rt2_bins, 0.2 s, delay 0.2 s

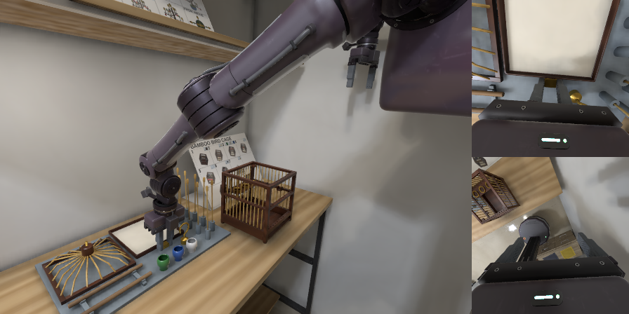R 439 -312 528, 0 0 -100, 0 -100 0, 110. L 530 405 24, 9 3 -100, 35 -94 0, 24. Base. Camera -112 544 487, 83 -50 -27, -51 -86 4

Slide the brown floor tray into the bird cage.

0 128 128 128 128 128 128 0 128 128 129 128 128 128 255 128 128 128
